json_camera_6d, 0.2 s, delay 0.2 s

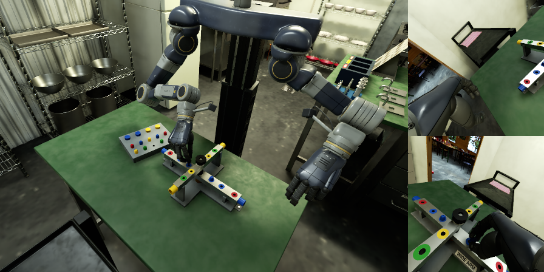R -60 82 822, 14 87 47, -40 48 -78, 5, tips 15 34 124, 24 54 126, 6 55 126, -10 43 56, -22 41 51. L 247 148 579, -7 76 64, 75 -38 54, 37, tips 15 -21 125, 23 -72 125, 6 -73 125, -10 -40 66, -21 -39 60. Base. Camera 1527, 6 -77 -64
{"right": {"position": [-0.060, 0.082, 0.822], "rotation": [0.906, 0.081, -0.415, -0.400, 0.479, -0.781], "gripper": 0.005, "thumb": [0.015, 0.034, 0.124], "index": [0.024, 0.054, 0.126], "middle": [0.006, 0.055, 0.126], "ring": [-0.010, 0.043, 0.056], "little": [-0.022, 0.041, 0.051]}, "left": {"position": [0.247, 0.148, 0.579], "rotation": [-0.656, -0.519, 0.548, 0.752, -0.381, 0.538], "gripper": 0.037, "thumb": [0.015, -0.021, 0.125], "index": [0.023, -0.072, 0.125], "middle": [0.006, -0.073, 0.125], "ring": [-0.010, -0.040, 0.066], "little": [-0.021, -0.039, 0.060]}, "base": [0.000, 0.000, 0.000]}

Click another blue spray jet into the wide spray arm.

{"right": {"position": [-0.060, 0.089, 0.824], "rotation": [0.906, 0.080, -0.415, -0.400, 0.479, -0.781], "gripper": 0.000, "thumb": [0.017, 0.050, 0.119], "index": [0.022, 0.046, 0.123], "middle": [0.005, 0.047, 0.122], "ring": [-0.010, 0.043, 0.056], "little": [-0.021, 0.041, 0.051]}, "left": {"position": [0.247, 0.148, 0.579], "rotation": [-0.656, -0.518, 0.549, 0.752, -0.382, 0.538], "gripper": 0.037, "thumb": [0.015, -0.020, 0.124], "index": [0.023, -0.072, 0.125], "middle": [0.006, -0.073, 0.125], "ring": [-0.010, -0.040, 0.065], "little": [-0.021, -0.039, 0.060]}, "base": [0.000, 0.000, 0.000]}
